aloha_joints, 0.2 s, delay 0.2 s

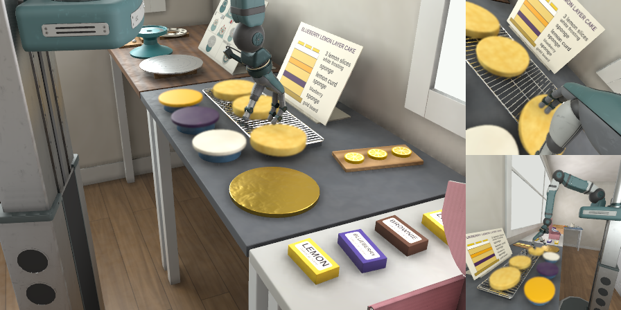R joints -30 64 113 -19 5, 428 234 951, -25 -8 -97, 87 43 -26, 85, tips -4 -19 117, 23 82 127, 3 81 128. Torso joints 936. Camera 269 -979 1469, 6 89 -46, 100 -7 -1
[-0.524, 1.123, 1.967, -0.334, 0.082, 0.88, -0.004, -0.019, 0.117, 0.023, 0.082, 0.127, 0.003, 0.081, 0.128, 0.936]

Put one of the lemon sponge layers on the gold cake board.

[-0.382, 1.131, 1.868, -0.113, 0.483, 0.70, -0.004, -0.019, 0.118, 0.021, 0.062, 0.127, 0.004, 0.063, 0.127, 0.936]
